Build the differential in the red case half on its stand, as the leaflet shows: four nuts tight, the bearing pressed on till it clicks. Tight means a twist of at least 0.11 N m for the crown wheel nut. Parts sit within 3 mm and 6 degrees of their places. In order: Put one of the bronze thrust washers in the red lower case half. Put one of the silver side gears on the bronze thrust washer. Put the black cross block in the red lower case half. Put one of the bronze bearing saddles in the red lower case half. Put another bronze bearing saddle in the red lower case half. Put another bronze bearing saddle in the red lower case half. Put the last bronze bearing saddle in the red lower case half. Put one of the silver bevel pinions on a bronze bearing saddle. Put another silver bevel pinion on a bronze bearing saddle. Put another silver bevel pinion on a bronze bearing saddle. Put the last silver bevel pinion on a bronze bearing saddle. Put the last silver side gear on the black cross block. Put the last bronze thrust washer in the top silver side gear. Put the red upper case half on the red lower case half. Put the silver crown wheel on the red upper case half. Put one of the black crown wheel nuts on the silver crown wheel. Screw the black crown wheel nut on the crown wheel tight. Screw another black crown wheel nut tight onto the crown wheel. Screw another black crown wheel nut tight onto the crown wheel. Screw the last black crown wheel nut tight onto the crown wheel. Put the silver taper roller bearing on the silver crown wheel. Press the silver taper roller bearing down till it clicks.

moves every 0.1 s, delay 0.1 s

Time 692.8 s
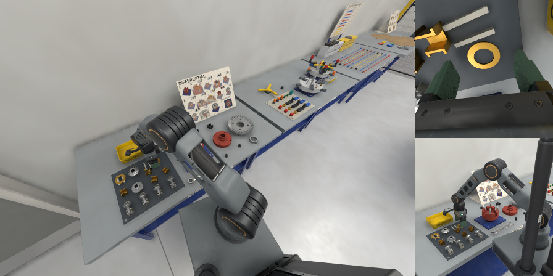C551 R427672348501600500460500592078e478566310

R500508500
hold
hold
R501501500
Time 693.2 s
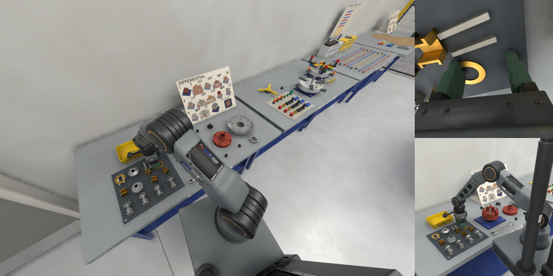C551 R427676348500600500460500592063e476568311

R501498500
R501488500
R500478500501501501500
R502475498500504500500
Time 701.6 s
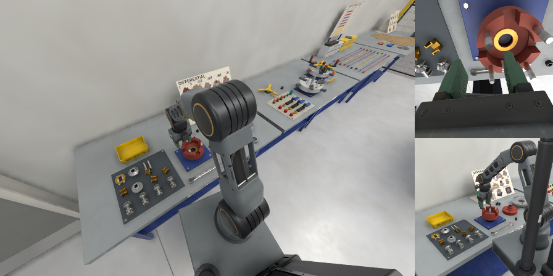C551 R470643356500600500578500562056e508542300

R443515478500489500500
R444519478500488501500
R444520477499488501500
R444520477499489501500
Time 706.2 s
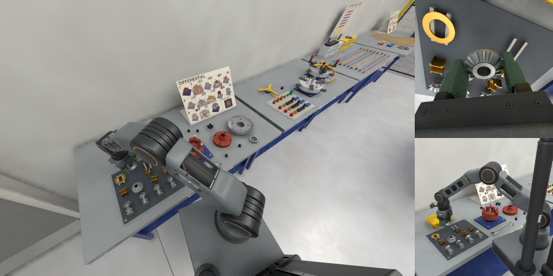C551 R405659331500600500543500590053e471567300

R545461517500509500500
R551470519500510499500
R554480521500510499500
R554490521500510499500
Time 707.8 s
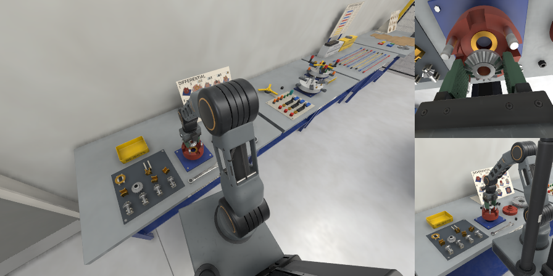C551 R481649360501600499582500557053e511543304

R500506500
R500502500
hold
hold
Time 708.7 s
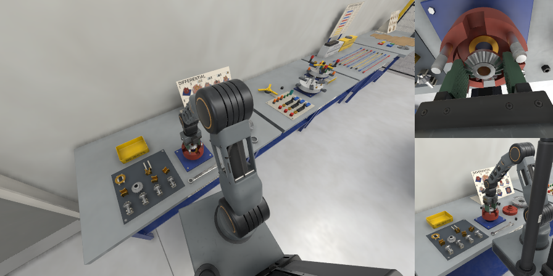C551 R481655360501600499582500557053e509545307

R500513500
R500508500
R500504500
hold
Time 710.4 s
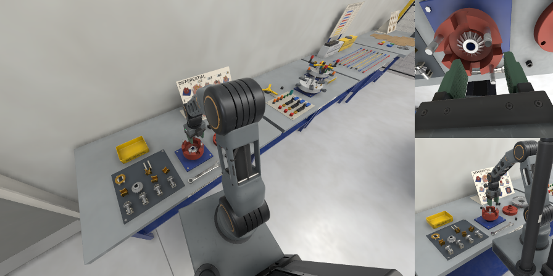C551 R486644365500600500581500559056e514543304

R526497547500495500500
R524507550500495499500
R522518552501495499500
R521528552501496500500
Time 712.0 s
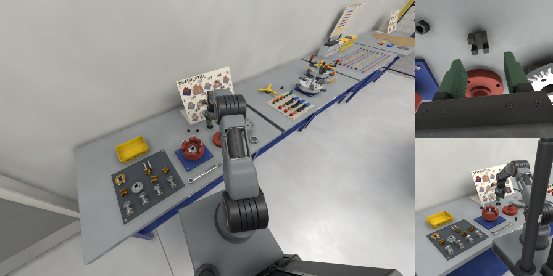C551 R509662415500600500570500571056e519574340

R492512503
R493518502
R495521502
R498519501
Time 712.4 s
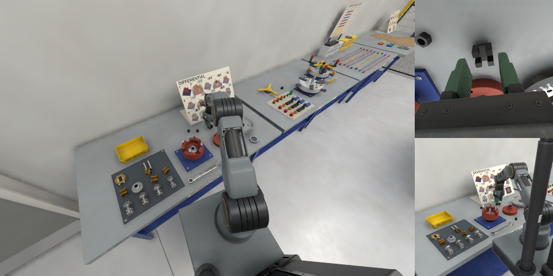C551 R506668416500600500570500571042e518578342

R500513500
R500507500
R500503500
hold
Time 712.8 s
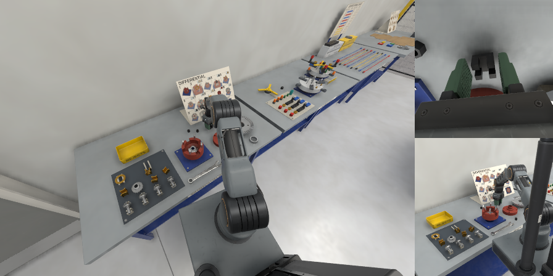C551 R506673416500600500570500571042e517581344

hold
R500499500500500500460
R500499500500500500460
R500500500500500500460
hold
R500500500500500500463
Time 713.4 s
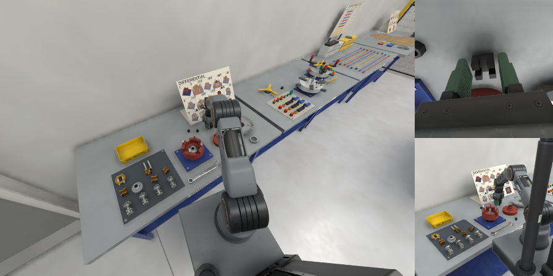C551 R506673416500600500570500571037e517581344

hold
hold
R500497500
R500493500
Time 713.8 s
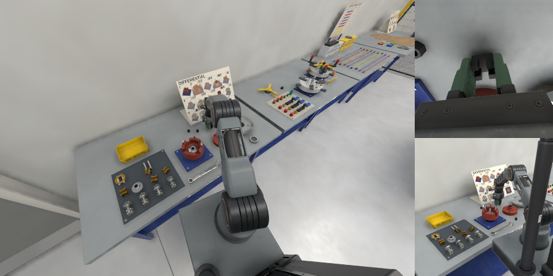C551 R506673416500600500570500571030e517581344

R500484500
R500474498
R499463491
R497458482500501500500
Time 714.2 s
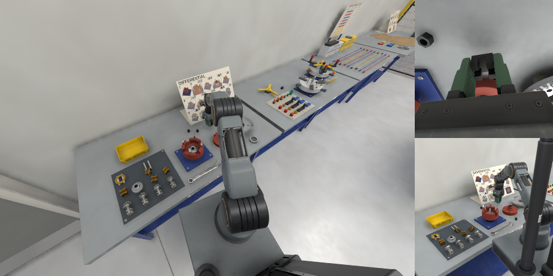C551 R506664415500600500570500571030e517577342

R493460469500502500500
R491467457499502500500
R489479448499502500500
R487489444499503500500
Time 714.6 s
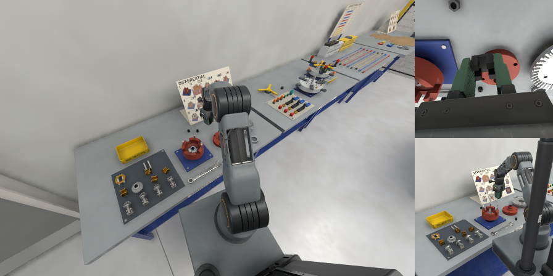C551 R503648400500600501572500569030e517560329

R485495443499504500500
R482499444500505500500
R475500447500506500500
R469500452499506500500
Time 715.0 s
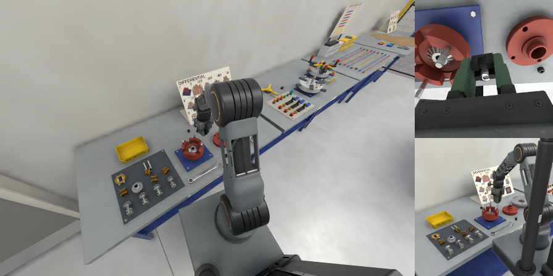C551 R496647375500600501577499564030e516547313

R468501464499506500500
R471503477499506501500
R480509488500504501500
R490514495
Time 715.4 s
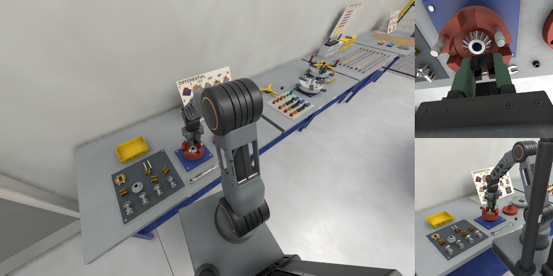C551 R483648361500600501582500557030e513543304

R496513498
R499510499
R500505500
hold
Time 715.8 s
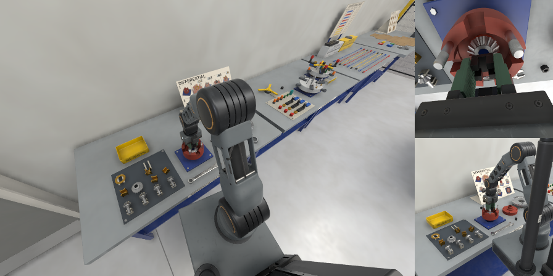C551 R481653360500600501582500557030e510544306

hold
hold
R500502500
R499504500499500500500
R499505500
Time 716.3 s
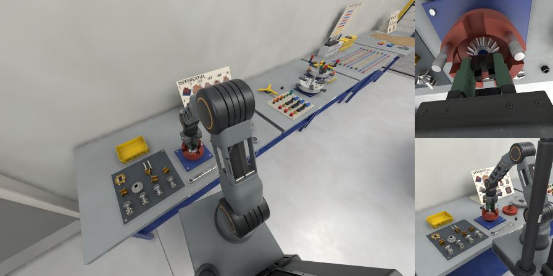C551 R481654360500600501582500557030e510545307

R500505500
R500505500
R500504500
R500504500
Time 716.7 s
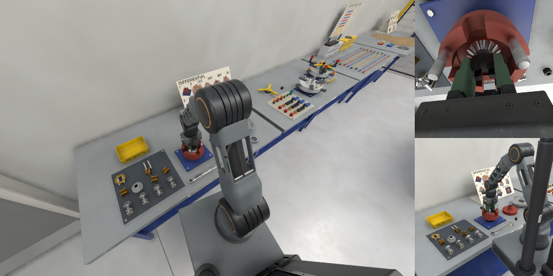C551 R481656360500600500582500557030e509546308

R500505500
R500505500
R500504500
R501503500
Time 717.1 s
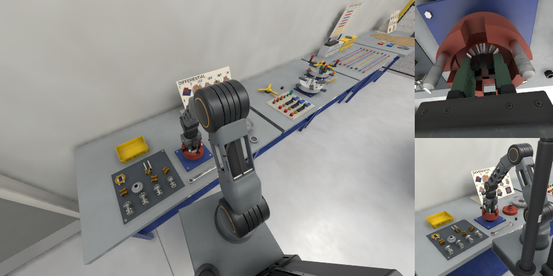C551 R481658360500600500582500557030e508547309

hold
R500500500
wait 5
R500500500500500500510
R500500500500500500509
hold
hold
hold
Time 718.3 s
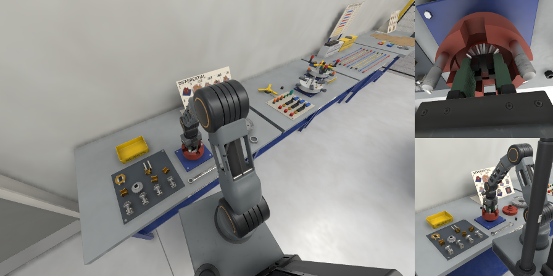C551 R481658360500600500582500557030e508547310

hold
hold
R501497500
R501493500
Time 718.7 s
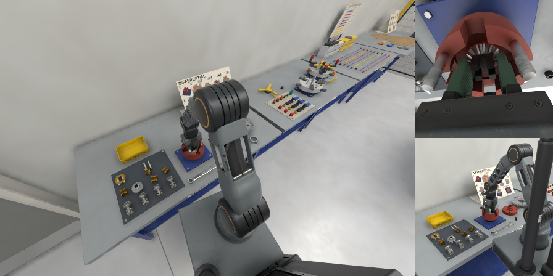C551 R481658360500600500582500557039e508547310

R500487500
R498483499
R493487494500498500500
R487492488500496500500
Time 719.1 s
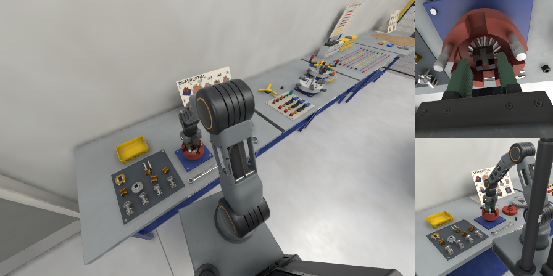C551 R480652360500600500582500557039e510545307

R478497480500493500500
R470500473500490500500
R463503468500488500500
R460507466500487500500
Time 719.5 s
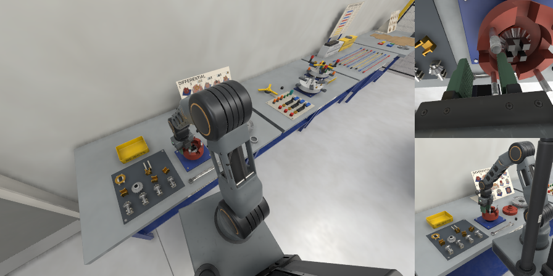C551 R470651350500600500574500567039e507543302

R461512465499486500500
R463515466499487500500
R468516472500489501500
R476514479500492501500
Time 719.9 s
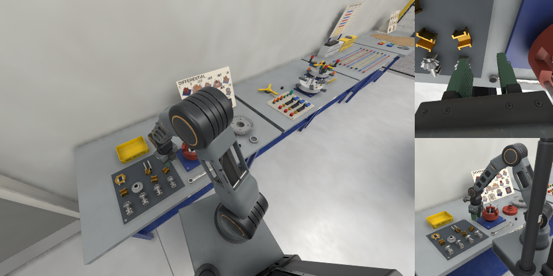C551 R453657335501600500560499580039e499545298

R486510487500495500500
R493505494
R498502498499499501500
hold
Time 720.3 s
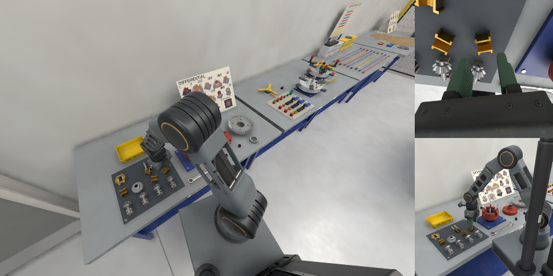C551 R448660330501600501555499584039e493547298

R500500500500500500500
R500500500
hold
R500500501
R498502503
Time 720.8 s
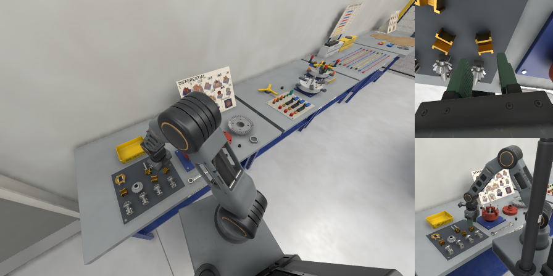C551 R447661330500600500554500584039e493547298

R496505505
R496513505500501500500
R498520503
R499522501
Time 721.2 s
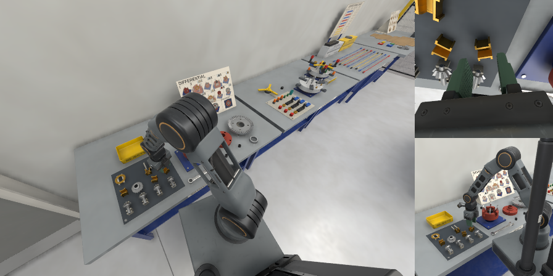C551 R446663332500600500555500584039e491550300

R500521501
R500515500
R500508500
hold
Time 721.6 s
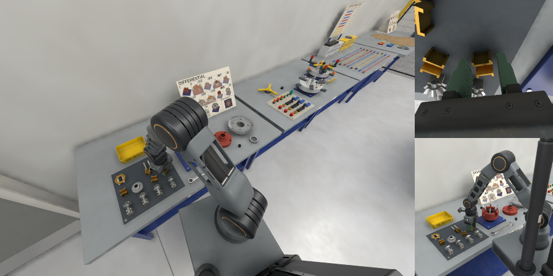C551 R446672332500600500555500584039e486554303

hold
hold
R500500500500500500462
hold
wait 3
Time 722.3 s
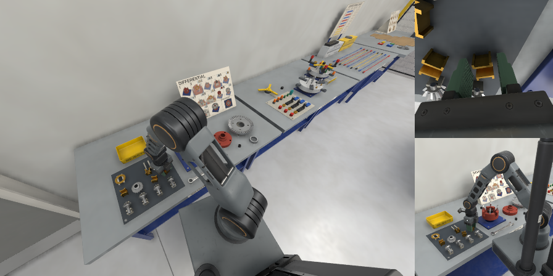C551 R446673332500600500555500584035e486554303

hold
hold
hold
R500499500
R500497500
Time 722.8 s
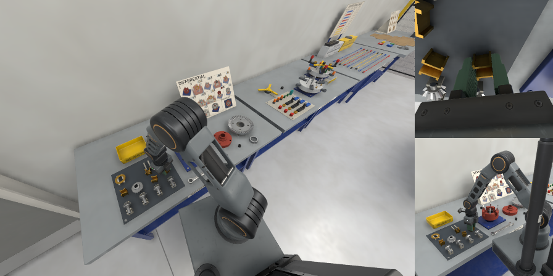C551 R446673332500600500555500584025e486555303

R501489500
R501478500
R502468502500501500500
R506460505501503500500
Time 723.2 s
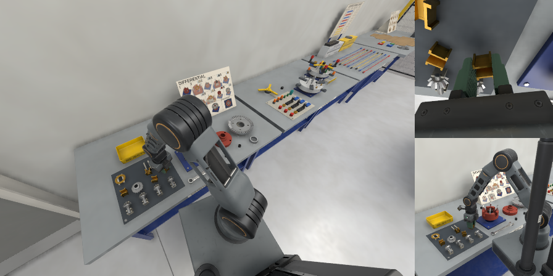C551 R446666332500600500555500584025e488552301

R514459512503506500500
R525464521505511500500
R534474529507516500500
R540485533508518499500
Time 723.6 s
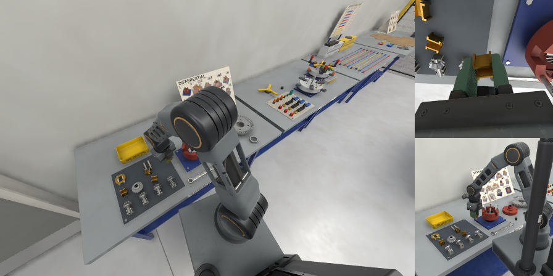C551 R454650339500600506565496576025e500544296

R537493532507517498500
R529499525506514498500
R519503517505510499500
R510506508
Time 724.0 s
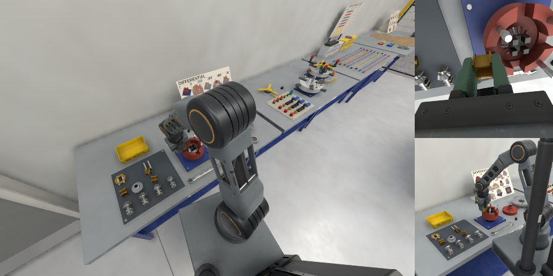C551 R469647351504599515581488557025e507541296

R503506503501501499500
R501503501
R500501500
hold
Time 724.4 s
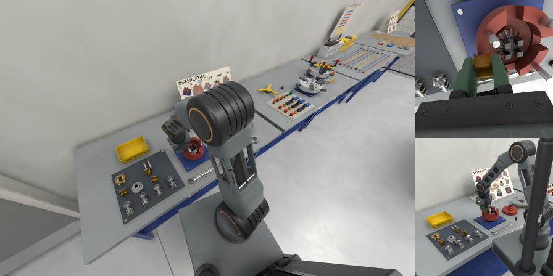C551 R470649353505598517582486555025e507542298

hold
R500501500
R501503500
R501504500
R500504500
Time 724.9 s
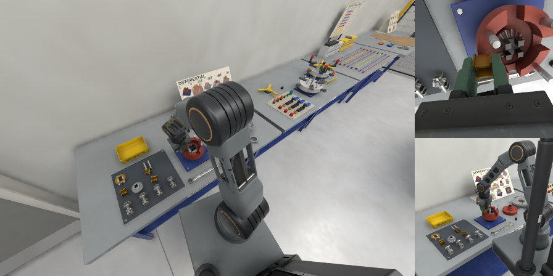C551 R470650353505598517582486555025e507542298

R500504500
R501503500
R503501500
R503500499
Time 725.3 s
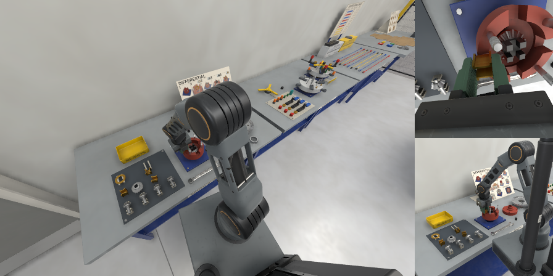C551 R470651353505598517582486555025e506542299

R503500499
R503501500497500500500
R503502500494500501500
R503503501492500502500
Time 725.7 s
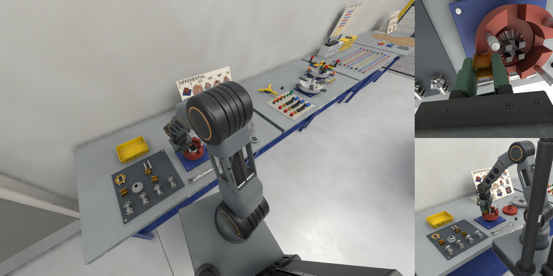C551 R471651353504598517582487555025e507542299

R502504501492500502500
R502505501492500501500
R501506501493500501500
R501506501
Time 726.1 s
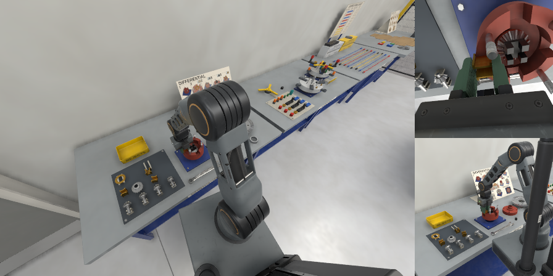C551 R471653353500600503583498556025e506544303

R500505500
R500505500500500499500
R500505500
R501505500
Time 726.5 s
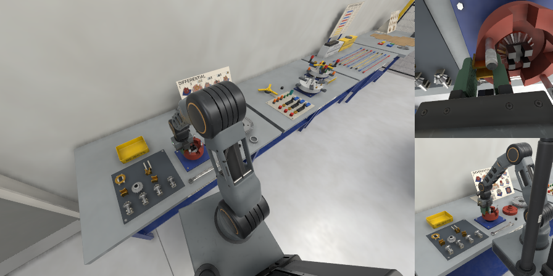C551 R471655353500600500583500556025e505545305

R501505500
R501505500
R501505500
hold
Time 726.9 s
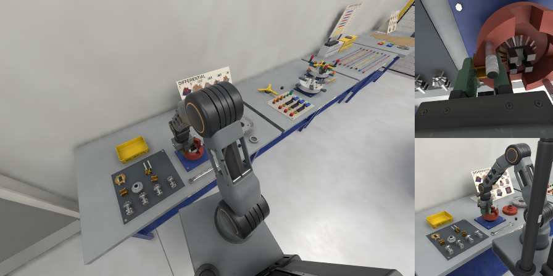C551 R471658353500600500583500556025e504546306

hold
R500500500
hold
hold
hold
R500500500500500500512
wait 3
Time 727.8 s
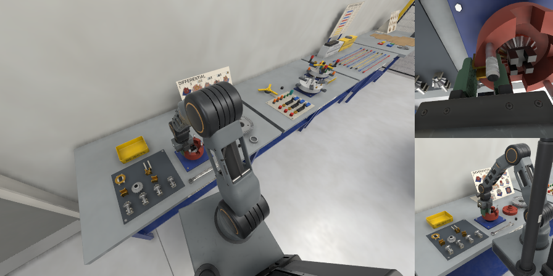C551 R471658353500600500583500556025e504546306

hold
hold
R500499500
R500497500
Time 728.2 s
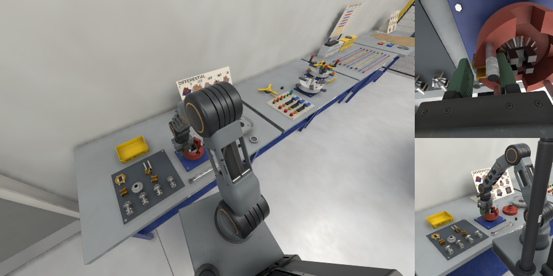C551 R471658353500600500583500556037e504546306

R500493500
R500486500
R497483498
R490488492
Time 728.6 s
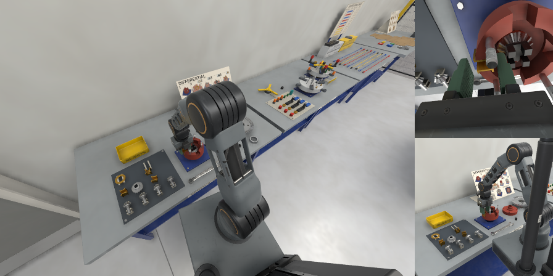C551 R471653353500600500583500556037e505545304

R480496485
R469500478
R461502472
R457504468
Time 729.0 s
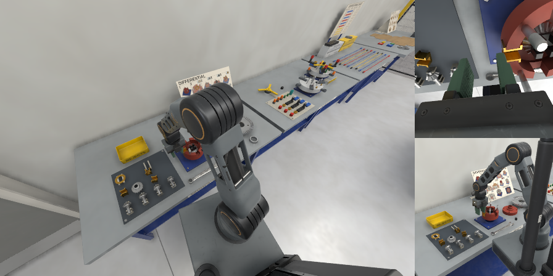C551 R460652345500600500583500556037e503544301

R455505466
R454507466
R453508466
R453508466
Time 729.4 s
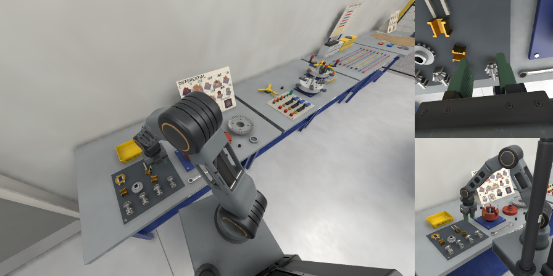C551 R443654332501600500583499556037e493547297

R454508466
R454508466
R454508466499500501500
R455508467
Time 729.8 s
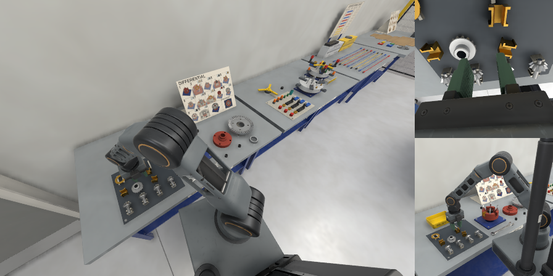C551 R420658316501600500583499556037e481553292

R458507468
R464506473
R473505481
R484503489
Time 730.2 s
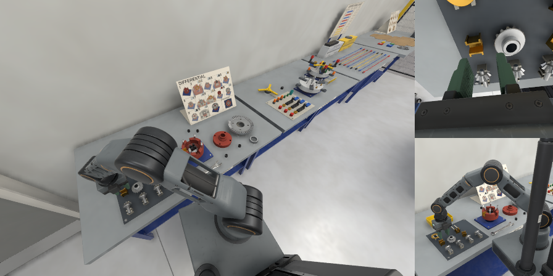C551 R403660303501600500583499556037e471562287

R493501495
R498500499
hold
hold
R501502504
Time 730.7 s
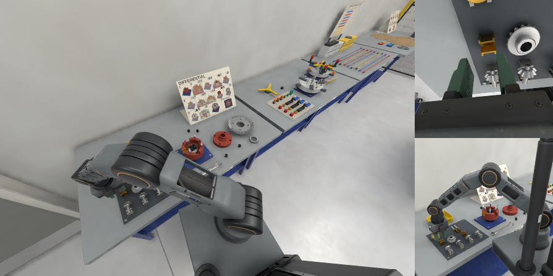C551 R400661301500600500583500556037e468564286

R502505507
R502512507
R501519505
R500522502
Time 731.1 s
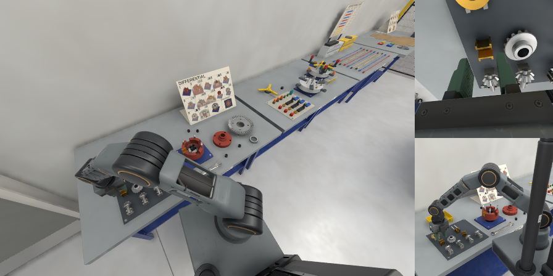C551 R400664303500600500583500556037e467566287

R500521501
R500514500
R500507500
hold
